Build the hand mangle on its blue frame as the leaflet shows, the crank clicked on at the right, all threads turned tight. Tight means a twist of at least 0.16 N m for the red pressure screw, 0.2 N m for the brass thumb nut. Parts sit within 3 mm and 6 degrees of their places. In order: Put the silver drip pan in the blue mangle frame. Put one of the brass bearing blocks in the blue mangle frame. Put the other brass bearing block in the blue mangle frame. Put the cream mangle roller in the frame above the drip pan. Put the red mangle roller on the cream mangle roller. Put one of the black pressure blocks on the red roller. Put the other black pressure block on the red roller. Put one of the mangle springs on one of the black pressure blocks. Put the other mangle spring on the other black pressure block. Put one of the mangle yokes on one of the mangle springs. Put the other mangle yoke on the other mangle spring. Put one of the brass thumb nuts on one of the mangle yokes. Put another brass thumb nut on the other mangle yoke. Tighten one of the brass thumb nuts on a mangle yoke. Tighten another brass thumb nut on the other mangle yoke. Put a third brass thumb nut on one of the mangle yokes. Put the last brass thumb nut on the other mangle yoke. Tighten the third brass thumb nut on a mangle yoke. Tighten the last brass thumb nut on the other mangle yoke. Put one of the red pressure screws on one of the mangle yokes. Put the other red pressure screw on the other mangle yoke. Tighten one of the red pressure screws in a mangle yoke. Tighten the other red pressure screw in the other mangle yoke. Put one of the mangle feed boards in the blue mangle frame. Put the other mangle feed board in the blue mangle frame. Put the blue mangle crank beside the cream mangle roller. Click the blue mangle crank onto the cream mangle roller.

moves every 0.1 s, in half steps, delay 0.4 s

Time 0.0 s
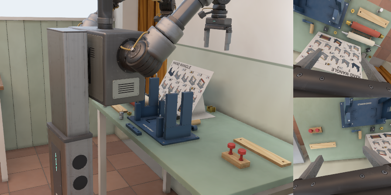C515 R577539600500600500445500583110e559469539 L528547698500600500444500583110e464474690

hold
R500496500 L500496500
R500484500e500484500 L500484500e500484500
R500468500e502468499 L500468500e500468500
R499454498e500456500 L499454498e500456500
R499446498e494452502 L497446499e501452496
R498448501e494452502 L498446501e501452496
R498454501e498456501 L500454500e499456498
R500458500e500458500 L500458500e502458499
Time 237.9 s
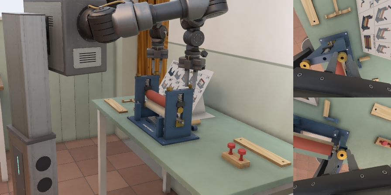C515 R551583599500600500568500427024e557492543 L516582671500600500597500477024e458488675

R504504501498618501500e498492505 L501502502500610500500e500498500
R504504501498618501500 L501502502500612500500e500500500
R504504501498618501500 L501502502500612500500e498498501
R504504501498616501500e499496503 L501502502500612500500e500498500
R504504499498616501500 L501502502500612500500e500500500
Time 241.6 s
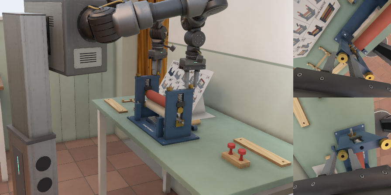C515 R552583600499600500425499433034e556487544 L516583672500600500464500407034e458495679

R499500498502384499500 L499500498500400500500e503498497
R499500498502386499500e500502500 L500500500500400500500e501498497
R498498501502386499500 L500500500500402500500e501498497
R500500500500384500500 L498500501500402500500
R500498500500384500500e501498502 L500500500500402500500e500500500
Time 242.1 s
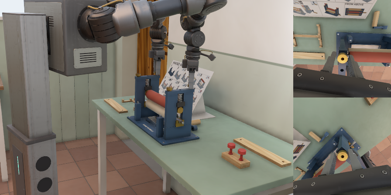C515 R552584600499600500512500401034e555486545 L516583672500600500544500410034e457495679

R500500500502384499500e505510496 L499500503500400500500e501498497
R500500500502384499500 L500498500500400500500e501496497
R499500498502386499500 L499500498500402500500e500500500
R498498501500386500500e501504497 L500500500500402500500e502502499
R498500501500386500500 L498500501500402500500e503500497
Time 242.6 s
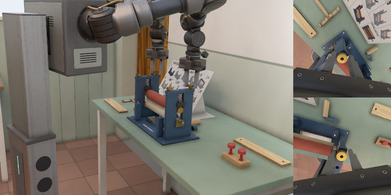C515 R552583600499600499592501461034e555486545 L516583672500600500598500479034e457495679

R500502500500384500500 L498500501500400500500
R500500500502384499500e501502497 L500498500500402500500e500500500
R498498501502384499500 L500500500500402500500e501496497
R499500498500392500478 L499498498500408500478e501496497
R499500498500434500500 L499500498500442500500
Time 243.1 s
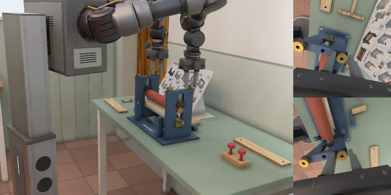C515 R552584600499600499572501569034e555485545 L516583672500600500571500571034e457496679

L498500501500480500500
L499500503500500500500
R499500498500512500500 L501500502500512500500
R499500498498548501500 L501500502500542500500
R499500498498586501500 L501500502500576500500
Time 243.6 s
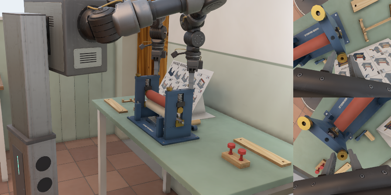C515 R552583600499600500509500600026e555485545 L516583671500600500517500599025e457496679

R499500498498606501500 L501500502500596500500
R500500500498614501500 L501500502500604500500e500470487
R500500500498616501500 L501500502500606500500
R500500500498616501500 L501500502500606500500
R500500500498616501500 L499500503500606500500e500486494
